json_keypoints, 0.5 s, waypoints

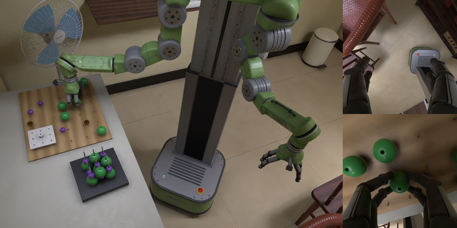R 273 -607 861, 0 1 -100, -92 -39 0, 24, tips 19 -20 146, 18 20 146, -18 22 147, -18 -22 147. L 334 410 988, 0 0 -100, 0 -100 0, 126, tips 18 74 147, 18 -74 147, -18 -74 147, -18 74 147. Base. Camera 1127 163 1993, -65 -19 -74, -37 93 8
{"right": {"points": [272.6, -607.6, 981.1, 292.7, -598.3, 861.1, 252.5, -615.3, 861.0], "thumb": [19.0, -19.9, 145.9], "index": [18.4, 19.7, 146.2], "middle": [-18.4, 22.2, 146.6], "ring": [-18.4, -21.5, 146.5]}, "left": {"points": [333.9, 409.3, 1107.6, 333.6, 336.6, 987.4, 333.7, 482.7, 987.8], "thumb": [18.4, 74.0, 146.6], "index": [18.4, -74.1, 146.5], "middle": [-18.4, -74.1, 146.5], "ring": [-18.4, 74.1, 146.5]}, "base": [0.0, 0.0, 0.000]}

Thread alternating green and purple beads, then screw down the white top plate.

{"right": {"points": [313.5, -573.5, 1060.8, 325.6, -566.7, 940.8, 300.5, -578.7, 940.9], "thumb": [18.0, -8.9, 141.9], "index": [18.4, 3.5, 140.0], "middle": [-18.4, 4.1, 139.6], "ring": [-18.4, -2.5, 139.4]}, "left": {"points": [333.8, 410.1, 1107.4, 333.4, 337.2, 987.3, 333.6, 483.3, 987.5]}, "base": [0.0, -0.2, 0.000]}
